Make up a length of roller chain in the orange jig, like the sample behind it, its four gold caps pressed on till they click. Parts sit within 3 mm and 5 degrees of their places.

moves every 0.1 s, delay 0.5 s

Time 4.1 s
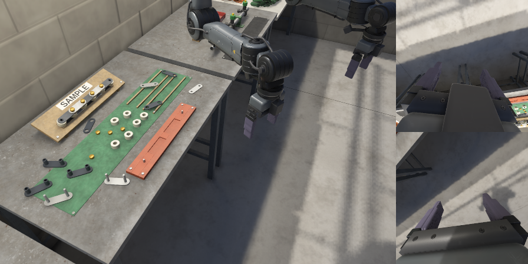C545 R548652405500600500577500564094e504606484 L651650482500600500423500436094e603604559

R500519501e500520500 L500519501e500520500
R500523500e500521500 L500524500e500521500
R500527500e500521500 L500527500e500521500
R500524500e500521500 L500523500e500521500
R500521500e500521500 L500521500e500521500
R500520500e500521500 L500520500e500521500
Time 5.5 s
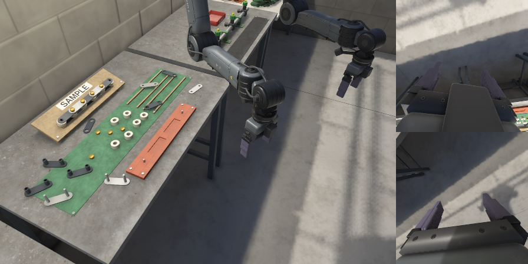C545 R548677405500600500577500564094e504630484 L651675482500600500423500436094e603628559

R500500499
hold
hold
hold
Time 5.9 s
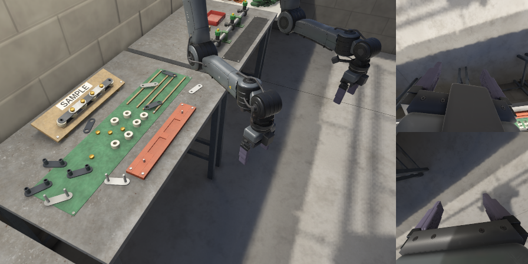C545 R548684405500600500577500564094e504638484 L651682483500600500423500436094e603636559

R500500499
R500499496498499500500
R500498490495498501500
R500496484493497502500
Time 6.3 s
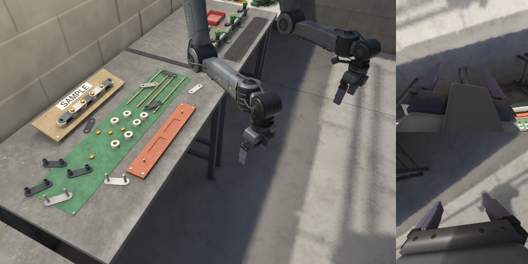C545 R548683405500600500577500564094e504638483 L651681482500600500423500436094e603636559

R500493478490496502500
R501491472487495502500
R502489468485493503500
R503487465483491503500
R503486464482490503500
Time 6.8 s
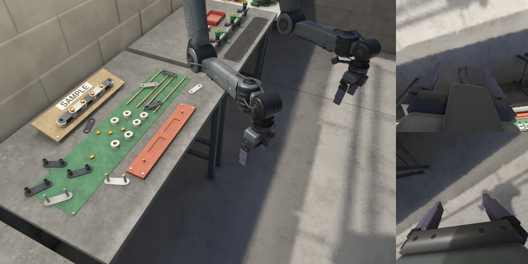C545 R548682401499600493575505566094e502637481 L651682483500600500423500436094e603636559

R504486464481488503500e474489478
R506486465481486502500e471486476
R506488468482484502500e470484476
R505492473483482503500e469482476
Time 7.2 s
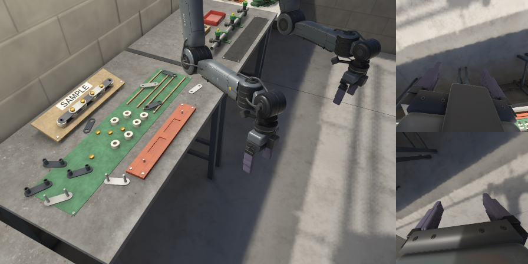C545 R549678389497597474569521569094e495635474 L651682482500600500423500436094e603636559

R502496479486481503500e467479477
R497501484489480504500e466475478
R490508489492479504500e465472479
R482515495495480504500e464469481
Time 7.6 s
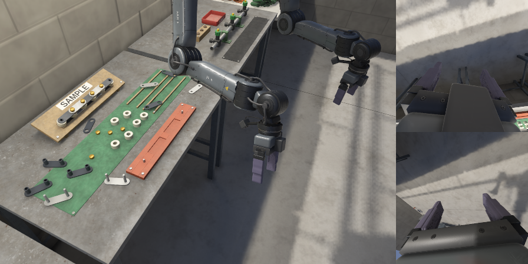C545 R552672371503583445551546572094e484629463 L651682482500600500423500436094e603636559

R471521500499481506500e464467483
R460526505503482507500e465464486
R448527509507485507500e466462489
R436527513510488507500e467460492
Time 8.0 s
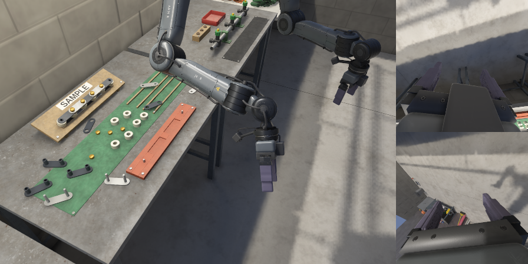C545 R551672364517573433526562574094e469618452 L651682482500600500423500436094e603636559

R425526517513491508500e469460495
R418521520514494508500e471460498
R414515524515497508500e473461501
R411509527516500507500e475463504
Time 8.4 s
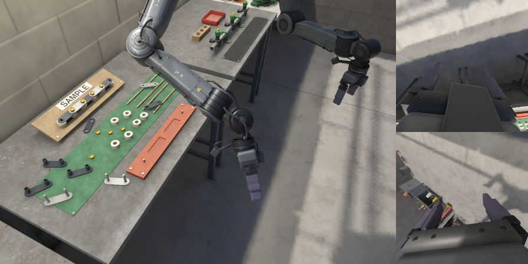C545 R534683365526577441499561579094e454603446 L651681482500600500423500436094e603636559

R411503529516503507500e478464506
R415497531515505507500e481466507
R421492532514507506500e484468507
R429489531513508505500
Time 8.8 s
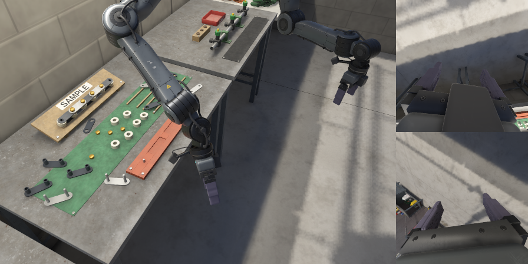C545 R498692373520590461484543589094e441585444 L651682482500600500423500436094e603636559

R437487529512508504500
R446487528510507503500
R457488524508507503500
R467490519506506502500
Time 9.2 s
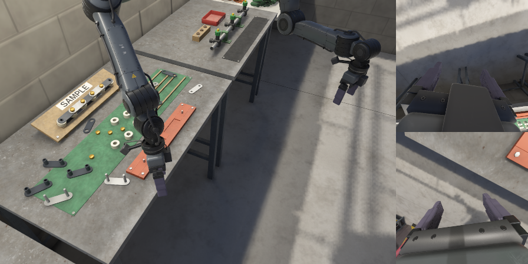C545 R464692384510597479487522597094e432569447 L651682482500600500423500436094e603636559

R477492514504504501500
R486495508503502501500
R495498503
hold
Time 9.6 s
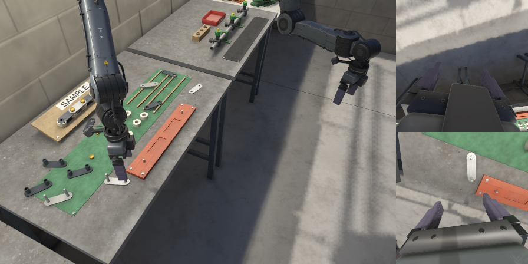C545 R436686396502600494498506600094e427560451 L651682482500600500423500436094e603636559

hold
R500506500500501500460
R500513500500501500460
R500525500500500501460
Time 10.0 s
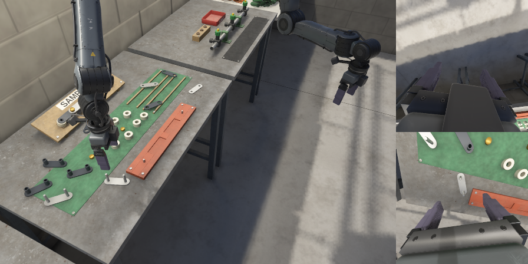C545 R427683401500600500503500600094e426557452 L651682482500600500423500436094e603636559

R500534500
R501537500500500500460
R500535500499500500466
R499527500
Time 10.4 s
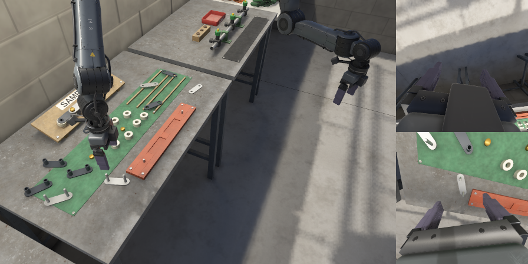C545 R427685401500600500504500600094e427559451 L651682482500600500423500436094e603636559

R499518500
R500510499
R500505500
R500502500
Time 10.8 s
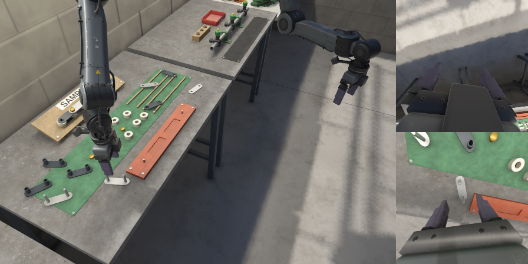C545 R427701401500600500504500600044e431572449 L651682482500600500423500436094e603636559

hold
hold
R500500500
R500501500
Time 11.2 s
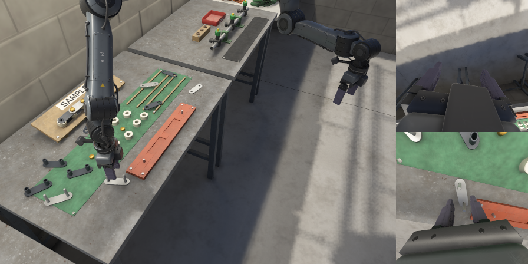C545 R427707401500600500503500600039e433577448 L651682482500600500423500436094e603636559

R500504500
R500507500501500500500
R500512500
R500517500e510514496
R500520500
R501519499
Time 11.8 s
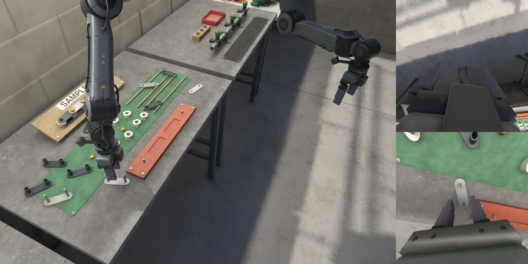C545 R427707401500600500504500600039e433578448 L651682482500600500423500436094e603636559

R500515500
R500509501
R499504500
hold
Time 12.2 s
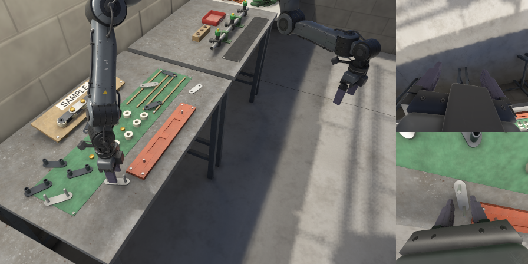C545 R427713401500600501504499600039e437584447 L651682482500600500423500436094e603636559

R500500500
R501500500500500500461
R500500500
hold
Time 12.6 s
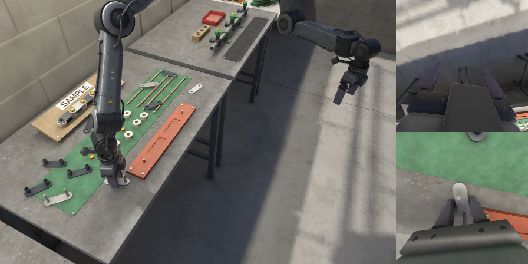C545 R427719401500600501504499600039e440589447 L651682482500600500423500436094e603636559

hold
hold
hold
hold
hold
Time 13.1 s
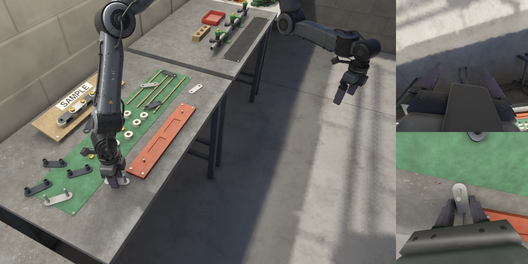C545 R427719401500600500504500600030e440589447 L651682482500600500423500436094e603636559

R500492501
R502484503500499500500
R507478511500495500500
R516478523500491500500
R521486532500487500500
R523495534500484500500
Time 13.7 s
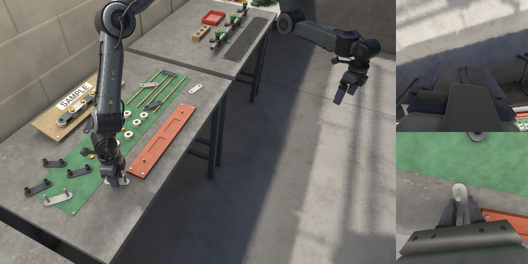C545 R427719401500600501504499600029e439588447 L651682482500600500423500436094e603636559

R524500534501482499500
R523500534501482499500
R523500534500483500500
R523500534500483500500
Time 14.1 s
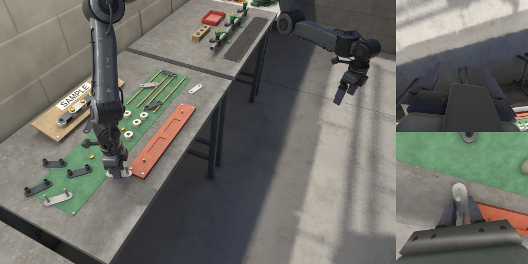C545 R432710409499600500494500600029e431574449 L651682482500600500423500436094e603636559

R523500534500483500500
R523500533500482500500
R523501534501482499500
R522500534501483499500
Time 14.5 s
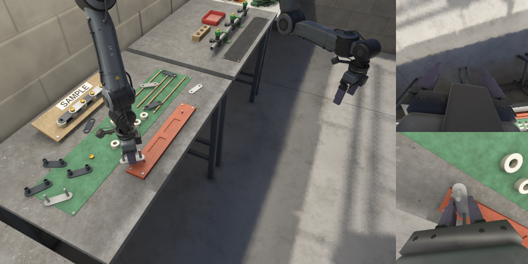C545 R443710426499600500464500593029e429570450 L651682482500600500423500436094e603636559

R523500534500483500500
R523500533500483500500
R523500534500482500500
R523500534500482500500
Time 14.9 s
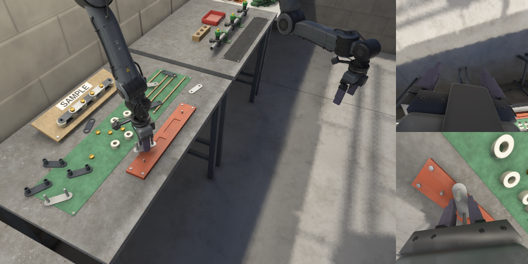C545 R452710439499600500443500582029e428569451 L651682482500600500423500436094e603636559

R524501535500484500500
R523501534500486500500
R518504526500491500500
R511507516500496500500
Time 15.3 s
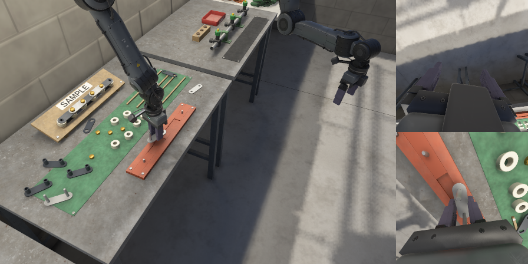C545 R463710457499600500421499561029e429572451 L651682482500600500423500436094e603636559

R505507508
R501505502
R499503500
R499502499
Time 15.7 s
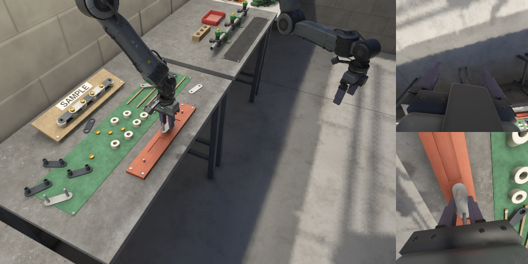C545 R471710470499600500410500544029e430579452 L651682483500600500423500436094e603636559

hold
hold
hold
R500501500
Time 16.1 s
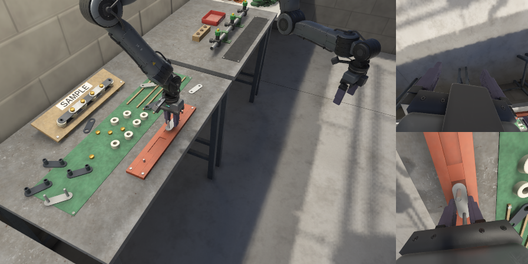C545 R473713473499600500409499542029e431582452 L651682482500600500423500436094e603636559

R500503500
R500504500
R500504500
R500503500
hold
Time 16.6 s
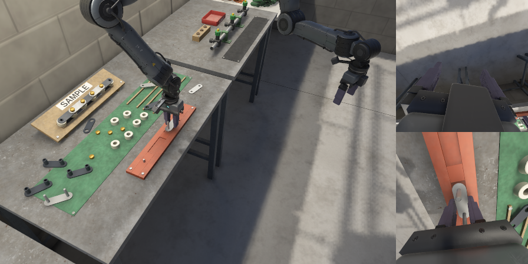C545 R473714473499600500409499542029e431582452 L651682482500600500423500436094e603636559

hold
hold
hold
hold
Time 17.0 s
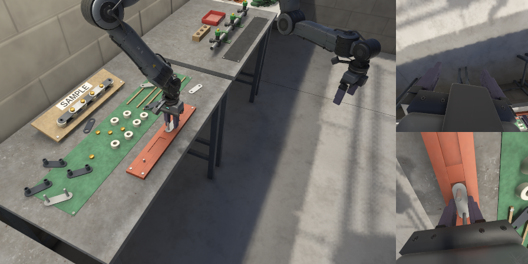C545 R473716473499600500409499543029e432584452 L651682482500600500423500436094e603636559

hold
R500500499500500500510
hold
R500500500
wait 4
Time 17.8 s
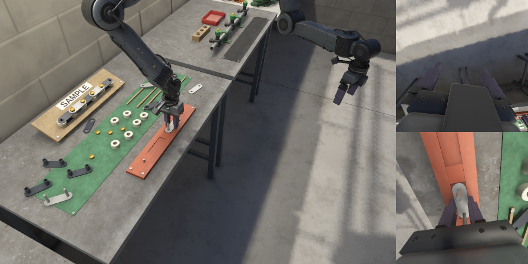C545 R473716473499600500409499543029e432584452 L651682482500600500423500436094e603636559

hold
R500493500
R500483500
R500470499
R500460499
R500458500
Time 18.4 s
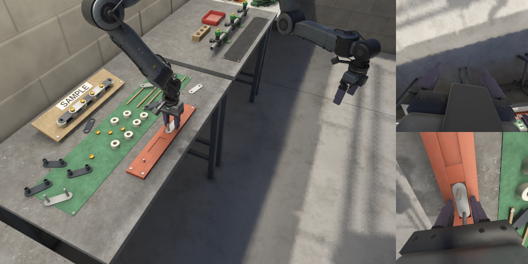C545 R473716473499600500409499542039e432584452 L651682482500600500423500436094e603636559

R500461500
R500471500
R500482500
R501492500
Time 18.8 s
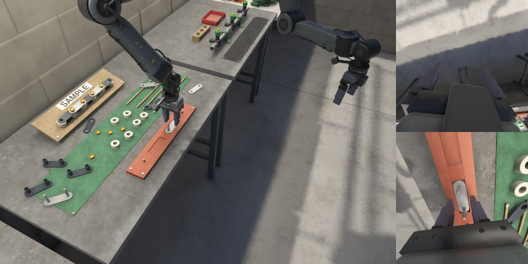C545 R473704473499600500409499542039e429574452 L651682482500600500423500436094e603636559

R500498500
hold
hold
hold
